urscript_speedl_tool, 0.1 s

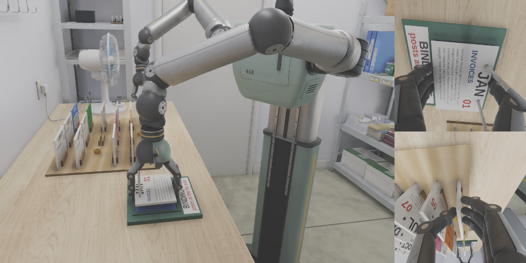R -235 382 1393, 7 94 -33, 98 0 21, 6, tips 0 -14 145, 23 10 147, 0 9 147, -23 9 147. L -102 443 748, 2 100 -1, -98 2 -21, 100, tips 0 62 145, 23 -56 147, 0 -56 147, -23 -56 147. Base. Camera 485, 1 34 94, 100 -3 0

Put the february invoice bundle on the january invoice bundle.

speedl(in_tool([0.000, 0.000, 0.000, 0.00, 0.00, 0.00]), a=5) # right
rq_move(255) # right
set_thumb([0.000, -0.015, 0.000]) # right
set_index([0.000, -0.014, 0.000]) # right
set_middle([0.000, -0.013, 0.001]) # right
set_ring([0.000, -0.013, 0.001]) # right
speedl(in_tool([-0.005, 0.002, 0.007, 0.00, 0.00, 0.00]), a=5) # left
rq_move(82) # left
set_thumb([0.000, 0.000, 0.000]) # left
set_index([0.000, -0.011, -0.008]) # left
set_middle([0.000, 0.000, 0.000]) # left
set_ring([0.000, 0.000, 0.000]) # left
set_base([0.000, 0.000, 0.00])
